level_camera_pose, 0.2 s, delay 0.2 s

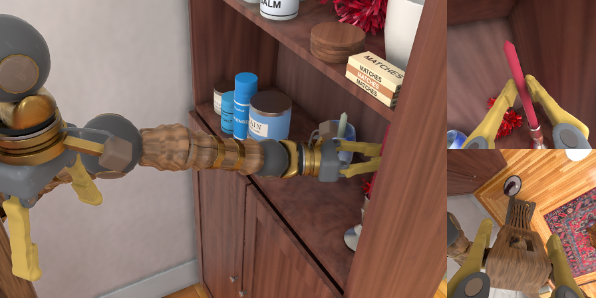R -183 383 342, 0 100 0, -35 0 -94, 100. L 290 524 642, 100 -1 2, 2 0 -100, 14. Camera 1697, 0 62 79, 100 0 0
R454596335500600500465500406100 L572631410600499502502500400014

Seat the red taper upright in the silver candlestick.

L572634411600499502502500400000
